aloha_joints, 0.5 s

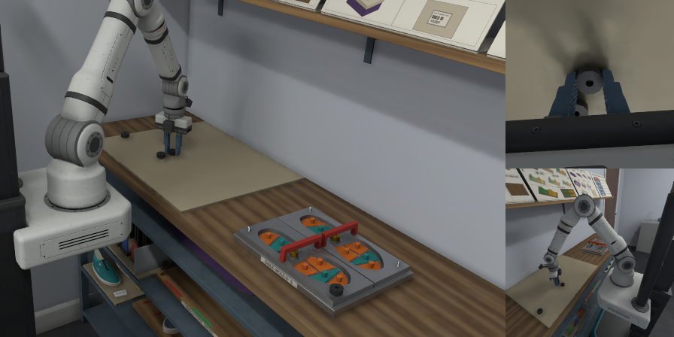R joints -28 31 116 0 33 -5, 477 221 27, 0 0 -100, 54 -84 0, 28. Torso joints 508. Base. Camera -442 -1271 763, 59 69 -41, 78 -62 9
[-0.487, 0.544, 2.023, 0.007, 0.576, -0.091, 0.25, 0.508, 0.000, 0.000, 0.000]

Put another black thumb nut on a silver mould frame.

[-0.446, 0.439, 2.018, 0.006, 0.687, -0.131, 0.00, 0.508, 0.000, 0.000, 0.000]
